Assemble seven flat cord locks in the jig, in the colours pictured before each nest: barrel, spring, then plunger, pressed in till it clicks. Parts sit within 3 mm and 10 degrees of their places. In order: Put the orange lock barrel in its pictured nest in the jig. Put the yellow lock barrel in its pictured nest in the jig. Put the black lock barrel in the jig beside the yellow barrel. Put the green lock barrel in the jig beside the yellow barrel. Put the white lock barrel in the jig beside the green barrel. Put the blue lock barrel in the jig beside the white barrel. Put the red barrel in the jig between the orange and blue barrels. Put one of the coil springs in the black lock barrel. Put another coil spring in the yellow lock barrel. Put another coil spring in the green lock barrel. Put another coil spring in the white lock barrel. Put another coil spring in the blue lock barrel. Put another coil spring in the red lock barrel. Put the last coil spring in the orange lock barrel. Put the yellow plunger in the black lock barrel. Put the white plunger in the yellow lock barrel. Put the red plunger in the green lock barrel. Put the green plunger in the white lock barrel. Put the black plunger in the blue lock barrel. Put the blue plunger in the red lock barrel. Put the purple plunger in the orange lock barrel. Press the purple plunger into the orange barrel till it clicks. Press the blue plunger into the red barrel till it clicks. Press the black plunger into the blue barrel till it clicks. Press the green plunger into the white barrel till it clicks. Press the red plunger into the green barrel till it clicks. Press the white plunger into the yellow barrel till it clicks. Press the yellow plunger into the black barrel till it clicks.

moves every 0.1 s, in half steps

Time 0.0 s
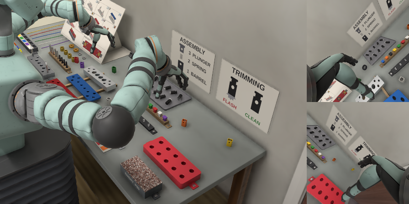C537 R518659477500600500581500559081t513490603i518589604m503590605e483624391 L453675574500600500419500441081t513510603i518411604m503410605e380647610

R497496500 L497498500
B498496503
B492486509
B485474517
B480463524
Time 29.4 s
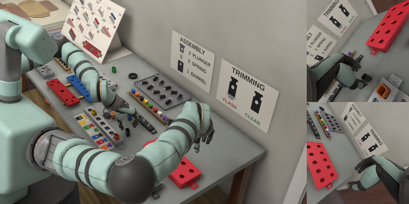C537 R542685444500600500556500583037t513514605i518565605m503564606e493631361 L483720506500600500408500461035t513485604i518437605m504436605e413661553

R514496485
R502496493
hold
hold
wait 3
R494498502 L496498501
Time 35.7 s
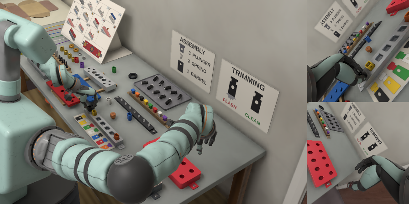C537 R544685443500600500556500583037t513514605i518565605m503564606e493630361 L442723538503600502413503452010t513473604i518450605m503451605e363660570

L499498498t500492498i500504499m501503499
Lt500497500i500501500m500501500
Lt500501500i500499500m500499500
L497500500t500501500i500499500
Lt500502500i500498500m500498500
L497496500t500502500i500497500m500497500
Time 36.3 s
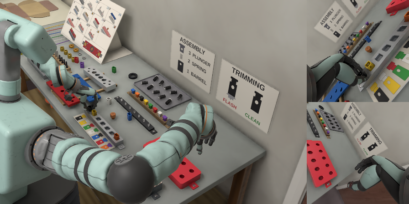C537 R544685443500600500556500583037t513514605i518565605m503564606e493630361 L442723538503600502413503452013t513475605i518448605m503450606e363660570

L497484500t500506500i500494500m500492500
L501472504t500510500i500489500m500487500
L515470526500498500500t500508500i500491500
L526476548500496500500
L531480559500496500500
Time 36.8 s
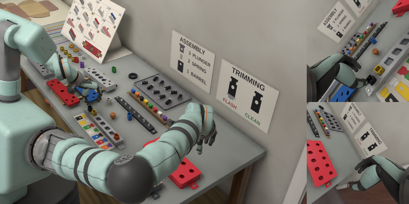C537 R544685443500600500556500583037t513514605i518565605m503564606e493630361 L444719542502600502413503451033t513484605i518438605m503438606e362656569

L532480563
L535486571500496500500
L539494580502492499500
L542496583502492499500e526502501
L542496583500492500500
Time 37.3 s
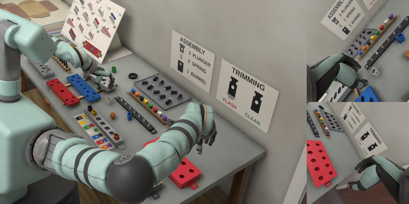C537 R544685443500600500556500583037t513514605i518565605m503564606e493630361 L456716564502600501416502446036t513485605i518437605m503436606e365655569

L539496580500492500500
L533498575502492499500
L530498575502492499500
L529498573502492499500
L526498568502492499500
